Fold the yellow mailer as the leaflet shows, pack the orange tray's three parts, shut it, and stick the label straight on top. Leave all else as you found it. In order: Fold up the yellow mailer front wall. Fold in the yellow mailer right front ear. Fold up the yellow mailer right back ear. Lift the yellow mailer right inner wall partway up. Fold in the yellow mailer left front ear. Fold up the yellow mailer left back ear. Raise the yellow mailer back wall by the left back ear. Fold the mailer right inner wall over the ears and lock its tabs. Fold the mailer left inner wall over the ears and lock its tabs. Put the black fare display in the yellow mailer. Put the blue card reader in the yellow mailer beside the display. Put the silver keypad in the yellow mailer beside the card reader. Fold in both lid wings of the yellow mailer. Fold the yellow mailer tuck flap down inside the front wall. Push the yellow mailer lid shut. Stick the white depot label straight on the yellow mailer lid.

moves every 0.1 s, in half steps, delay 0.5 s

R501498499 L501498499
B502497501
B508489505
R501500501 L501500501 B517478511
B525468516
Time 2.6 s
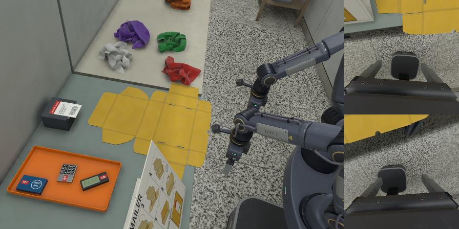C547 R609712454500600500535500594110e672607456 L577712392500600500535500594110e615610338

B531461519
B536455521
B539452523
B538452523
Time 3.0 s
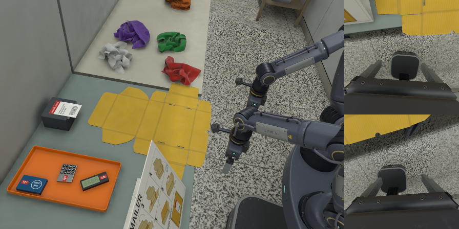C547 R606712457500600500533500594110e669607461 L575712395500600500534500594110e614610343

B537453523
B533458521
B527466517
B519476512
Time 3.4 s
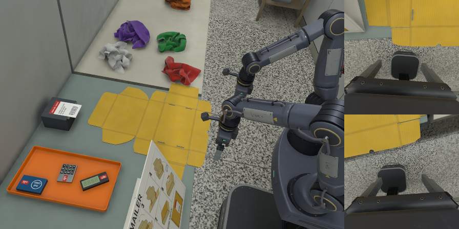C547 R593712476500600500528500596110e656607482 L566712412500600500528500596110e608610361

B512485507
hold
hold
hold
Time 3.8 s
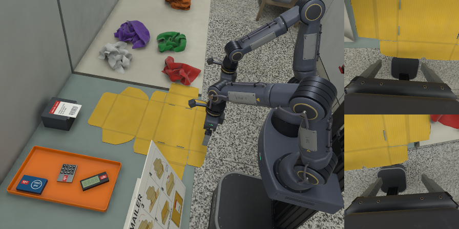C547 R580712492500600500522500598110e642607502 L557712427501600500522500598110e602610378

hold
hold
hold
hold
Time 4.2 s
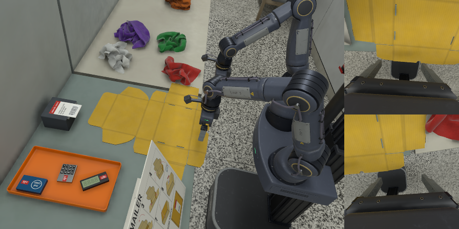C547 R577712495500600500520500598110e639607506 L555712429500600500521500598110e601610381

R502490465499502496460 L489496508503514503460
R503482428497506491460 L476492518507528504460
R500478405497508489460 L468492522507534504460
R502476398496508487500 L468492522507536504500
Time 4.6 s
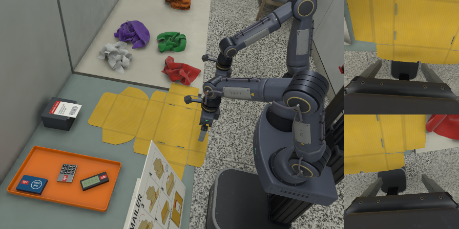C547 R577712495500600500520500598110e639607506 L555712429500600500521500598110e600610381

R503474397496508487460 L468492522508534506460
R505474398496508487460 L468490522508534506460
R505478412497506489460 L470490523508536506460
R503484434497504491460 L470490523507536504469
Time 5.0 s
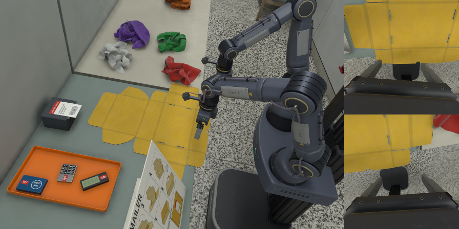C547 R577709482506600499524500597103e636607503 L551711432498600503537497593099e598612381

R502490465499502496460 L468490525507534504500
R503496489499502499460 L468492525508534506500
R503500500500500500468 L471492522508534506500
L473490524508536506500
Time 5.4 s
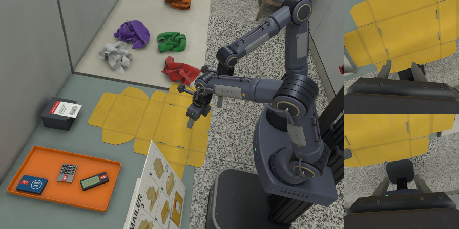C547 R577704461515599496529500596070e630608495 L544709437497599510560494580041e594614381

L470490523508534506500
L470490523506534506500
L471490522506534506500
L473490524508534506500
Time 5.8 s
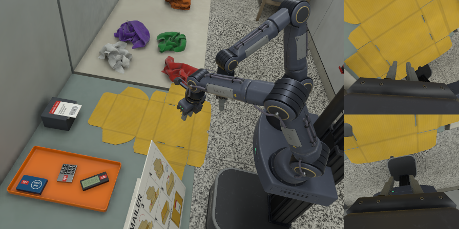C547 R578703457517598495530499595028e628608493 L536707442497599517579492561025e589618381

L471492522508534506500
L470490523508536506500
L471490525507536504500
L473492524507534504500
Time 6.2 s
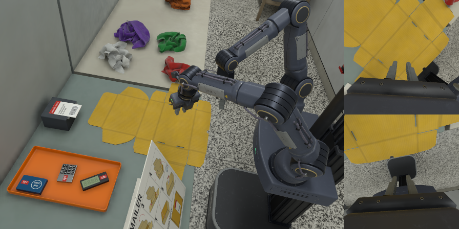C547 R577703457517599495530499595025e628608493 L530705447498597522592493538025e583623381

L473492524508534506500
L473490521508534506500
L474490519507532504500
L478492518504526504500
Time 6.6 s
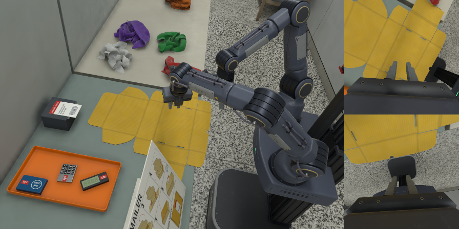C547 R577703457517599495530499595025e628608493 L522704453502596529599495509025e577629383

L487496512503516503500
hold
hold
hold
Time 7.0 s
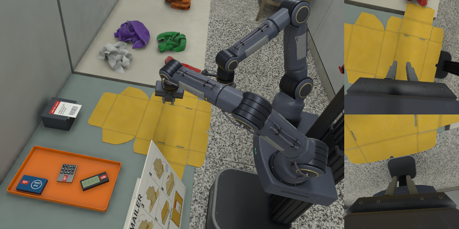C547 R577703457516599495530499595025e628608493 L517702457506594533599498487025e572637386

hold
L503498500
R503498500 L504496499
hold
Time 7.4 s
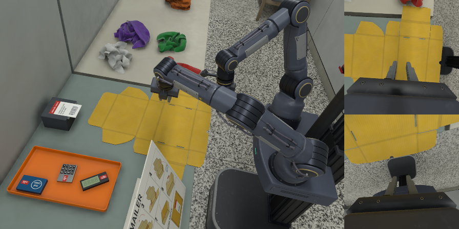C547 R577703457517599495530499595025e628608493 L515702459507594533598500480025e570639388

hold
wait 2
R501506499e499510501 L503506500e497512500
R503520500e499524501 L503520500e497526500
R503536500e497538500 L503538500e497540500
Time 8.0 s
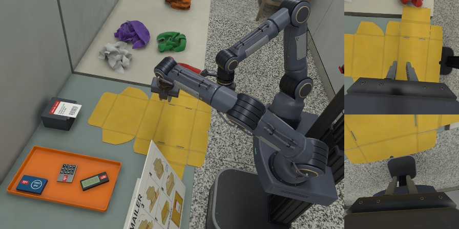C547 R578703457517599495530499595025e628608493 L515701458507594533598500480025e570639388

R501548499e496544499 L503548500e497546500
R501554499e493546498 L503552500e497548500
R503544500e497542500 L500544500e499544501
R503538500e500540500 L500536500e499542501
R501536499e500540500 L503536500e500542500
R500538500e500542500 L503538500e500542500
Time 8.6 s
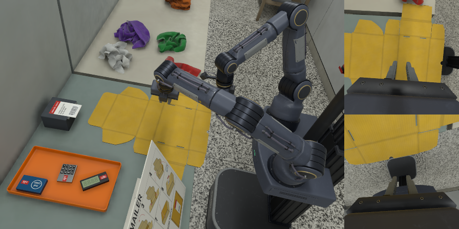C547 R578709457516599495530499595025e628615493 L515708459507594533598500480025e570646388

R500542500e499544501 L503540500e499544501
R503538500e500542500 L500536500e499542501
R503528500e504538501 L501528499e501538501
R503516500e504528501 L503516500e501528501
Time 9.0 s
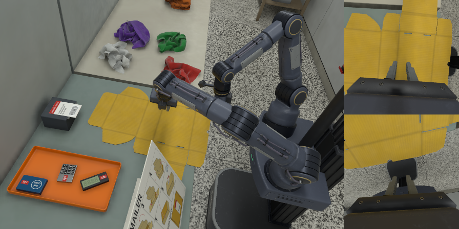C547 R578719457517599495530499595025e627624493 L515718459507594533598500480025e570655387

L503502500
R501498499
hold
hold
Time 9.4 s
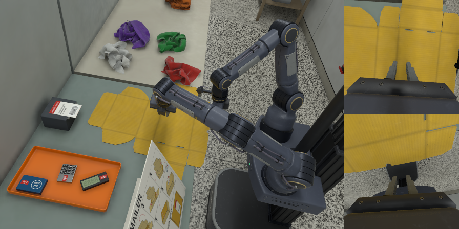C547 R578728457517599495530499595025e628632493 L515726459507594533598500480025e570664388

R497530503497500500500 L501524501
R494556506 L500546503501500501500
R494556506 L499548501
R496540501 L500538500
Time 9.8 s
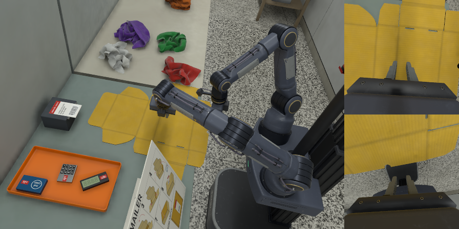C547 R578729457517599495530499595025e628634494 L515727459507594533598500480025e570665388

R500522500 L503530500
L501522501
L501512499
hold
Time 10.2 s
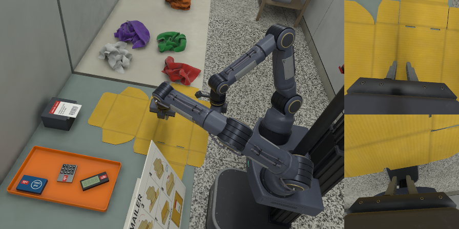C547 R577736457517598494530500595025e623636493 L515734459507594534598500480025e569667387

hold
R489498503 L501520499
R480496505499500501500 L501526499
R484494504486504505500
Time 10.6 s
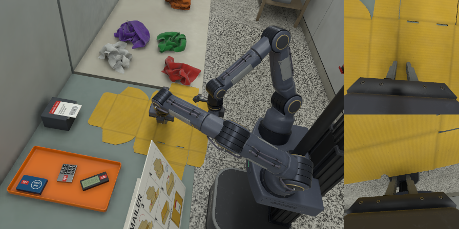C547 R576741457517598494530501595025e622637492 L515738459506594534598501480025e568668387

R490492501473506509500 L503528500
R493490501467508512500
R492490500467506512500
R491492503479494509500
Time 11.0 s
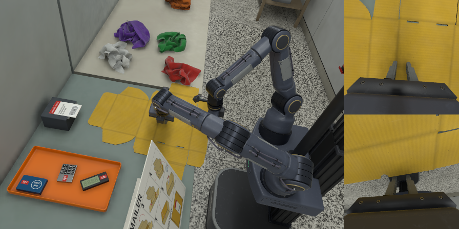C547 R575740458517598494530501595025e621637493 L515738459506594535598501480025e568669387

R490494504493480507500
R493496504503476514500
R496498501505478523500
R497498503512484524500
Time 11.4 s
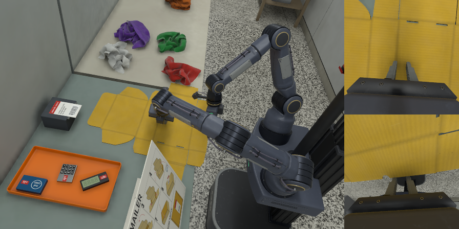C547 R574739458511596472533523592025e625637501 L514738459506594535598501480024e568669387

R496496501519492520500
R494488500518496513500
R493480501515498505500
R490474501517504506500
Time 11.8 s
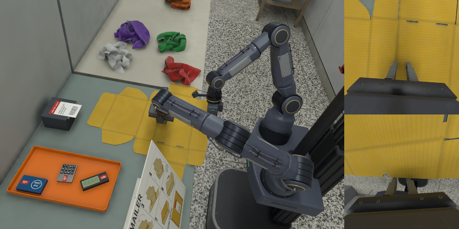C547 R574739458506596472516526595026e626637503 L514738459506594535598501481024e568669387

R484468501520508512500
R477464502519512520500
R473466504518512524500
R482478504511508517500
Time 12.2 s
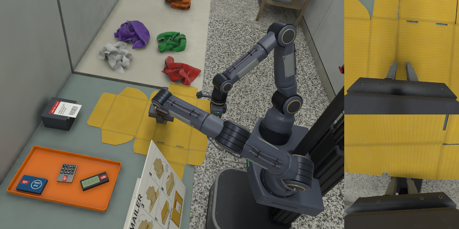C547 R574738459499599483510517598025e629634499 L514738459506594535598501481024e568669387

R490488501
hold
hold
R479486507504500516500
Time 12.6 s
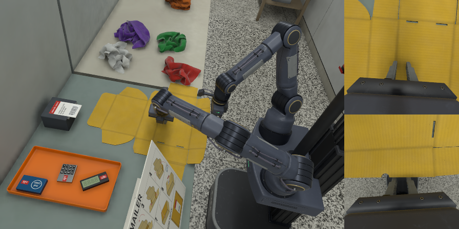C547 R571732459489599497516504599025e634632494 L514738459506594535598501481024e568669387

R459474512508502528500
R443474513508502531500
R435480516507500527500
R433490514505500523500
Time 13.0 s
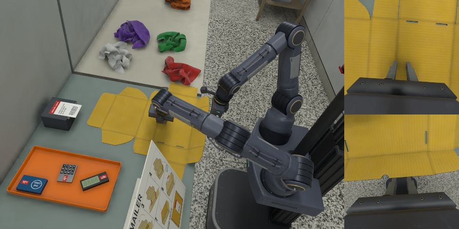C547 R569731460485599501518502598025e635631494 L514738459506594535598501481024e568669387

R435498513504500518500
R440508510
R445516512500502506500
R455520510
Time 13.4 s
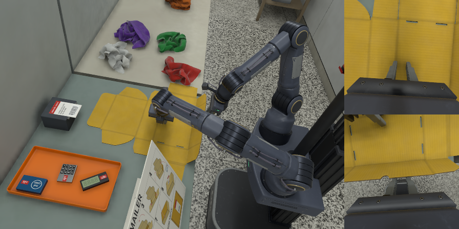C547 R561726461468595505519501598025e637630493 L514738459506594535598501481024e568669387

R466518508
R482508504
R499498501
R528482495501498501500
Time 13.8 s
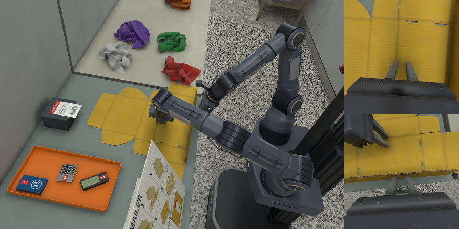C547 R548727464459591507518500598025e630632490 L514738459506594535598501481024e568669387

R562472493
R592486500506492503500
R600508512511486503500
R583520528517478503500
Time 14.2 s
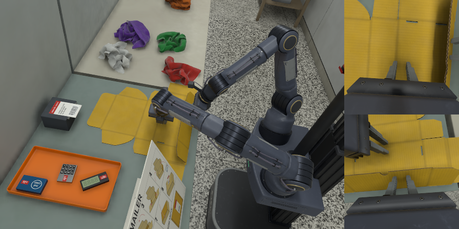C547 R543729465459591507519501598025e627634489 L514738459506594535598501481024e568669387

R559522546521472505500
R537520559521470505500
R524516560521470505500
R517514561523470506500
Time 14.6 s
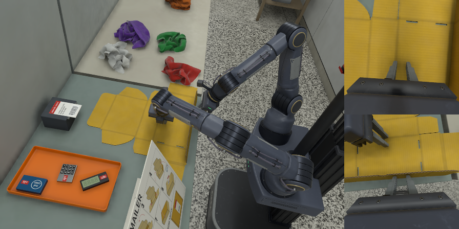C547 R557726465457590508515498599025e640629493 L514738459506594535598501481024e568669387

R516512560523470506500
R519512560523470506500
R514512558523470506500
R492508552515474505500
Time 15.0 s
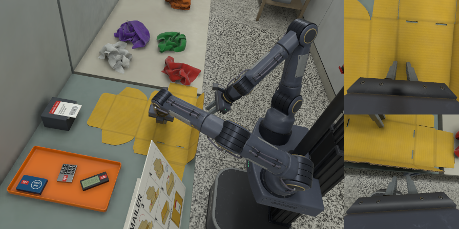C547 R569731475452587512495483598025e649628498 L514738459506594535598501481024e568669387

R462502545506476503500
R440496533500478503500
R432492521499478504500
R436484506496480501500
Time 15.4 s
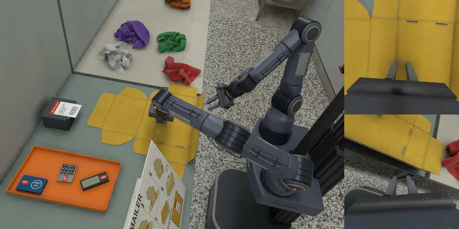C547 R573734489444581514471465589025e654629502 L514738459506594535598501480024e568669387

R444476493494480500500
R454474484493480496500
R461478479493480490500
R468482470493480484500
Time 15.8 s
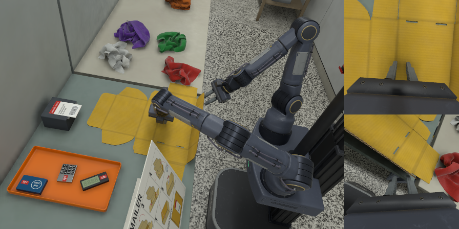C547 R564734496441580507459462583025e649630503 L514738459506594535598501480024e568669387

R471486458496482482500
R476490449503484480500
R486496442512484478500
R497502439516484479500
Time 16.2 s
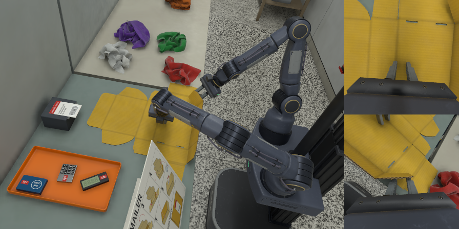C547 R551729494444582493445468577025e645633512 L514738459506594534598501480024e568669387

R508508439520486483500
R515512449521486488500
R519514462521484491500
R516512476519484493500
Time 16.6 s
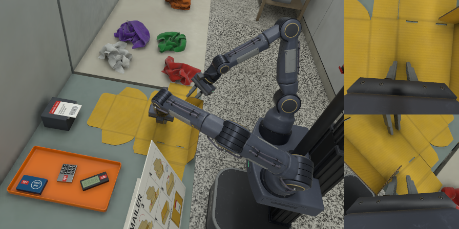C547 R546727486456589488433476570025e635636512 L514738459506594534598501480024e568669387

R512508486513484496500
R507504493510482499500
R503502497507480499500
R483500511507480493500
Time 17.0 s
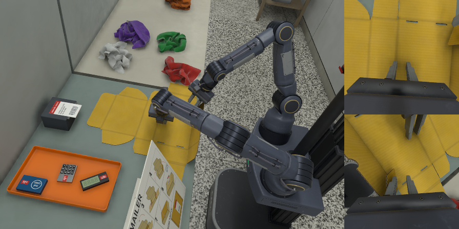C547 R548729474468595498423475558025e628637505 L514738459506594535598501480024e568669387

R454496530509482486500
R434496547510482482500
R430498557510482479500
R429500565510482482500
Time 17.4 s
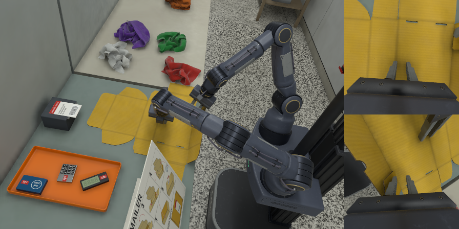C547 R550731471470595503415472545025e627637503 L514738459506594535598501480024e568669387

R432504571509484483500
R441506577509488486500
R446510582507488487500
R450510584509488489500
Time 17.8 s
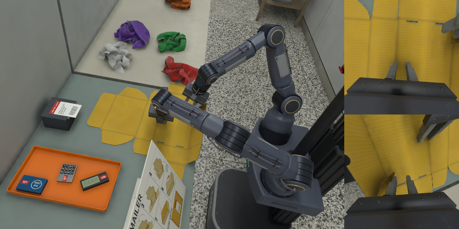C547 R539730479480598506407479530025e615644505 L514738459506594535598501480024e568669387

R450512584509490489500
R455516577507490490500
R459522570506490492500
R471526548503494494500
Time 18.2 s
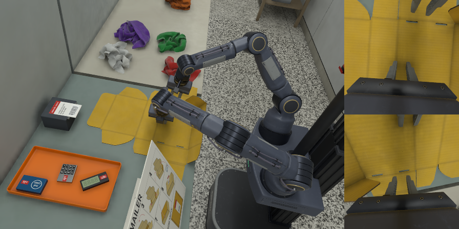C547 R525731494492599511402490519025e603656506 L514738459506594535598501480024e568669387

R487530518501498499500
R497522503
hold
R501506499
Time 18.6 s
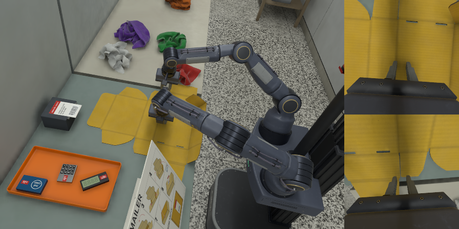C547 R515735512500599515401498510025e592670506 L514738459506594535598501480024e568669387

hold
hold
R500506497
R497506494 L506532500
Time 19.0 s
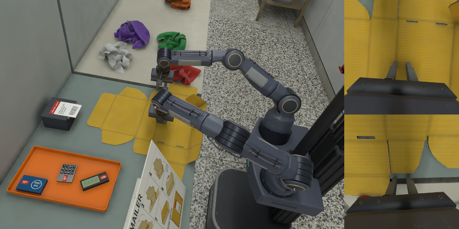C547 R512739516501599516400500508025e589674505 L514738459506594535598501480024e568669387

R496504490500498500500
R495504480
R495502480501498510500
R495498486501496524500
R497496489501494533500
R497494491501494535500e555442534
R500496492501502527500
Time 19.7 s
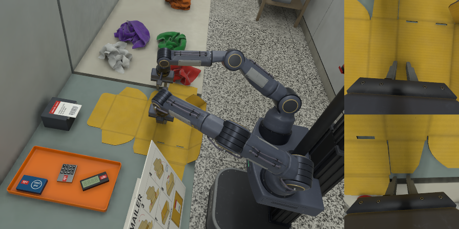C547 R512739515501598517400500508025e589675504 L514738459506594535598501480024e568669387

R500498492500516514500
R502500493491524505500
R503502494480524505500
R503504494475520500500
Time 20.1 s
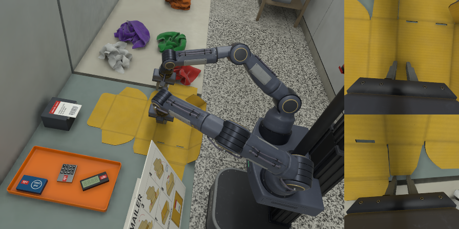C547 R511738514481596519402480504026e598663510 L514738459506594535598501480024e568669387

R503504492475512491500
R500498489479506487500
R499488487486504486500
R499478482488498487500
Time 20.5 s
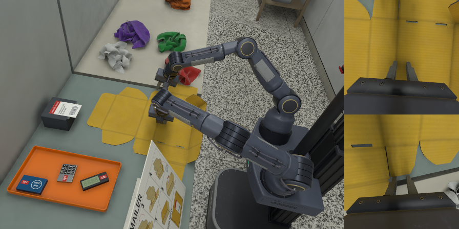C547 R511738514476595518405473516025e600661511 L514738459506594535598501480024e568669387

R498474477485492487500
R496472470478490488500
R495472463472486491500
R495472455465486495500
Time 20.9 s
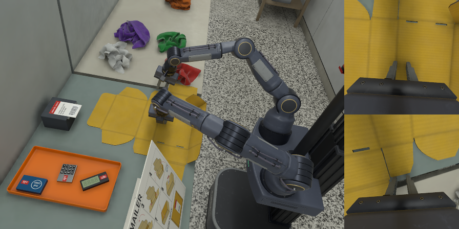C547 R512738514484599505405483528025e597666513 L514738459506594534598501480024e568669387

R494474448463490499500
R494472459469496502500
R492478449476498504500
R491488445486500503500
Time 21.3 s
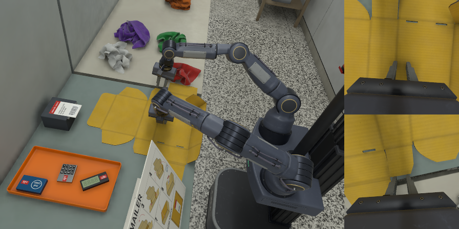C547 R511731512494599491403496522025e593673512 L514738459506594534598501480024e568669387

R491496445
R492506449503500500500
R492514455511500497500
R492520457518500496500
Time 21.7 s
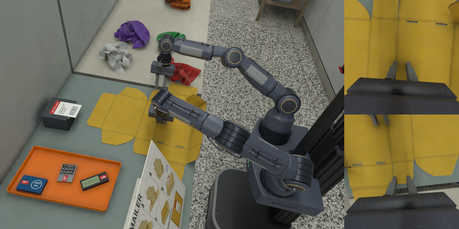C547 R509727502495595470402500518025e590678511 L514738459506594535598501480024e568669387

R494526462524500496500
R495528469527500496500
R496532476524500496500
R499532484520500498500
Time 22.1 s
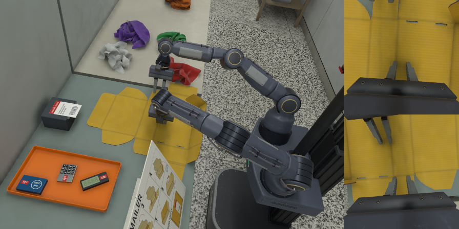C547 R508727491494595468402500518025e588677506 L514738459506594535598501480024e568669387

R499530490514500497500
R517502500509500497500
R544464514
R573446524503502500500
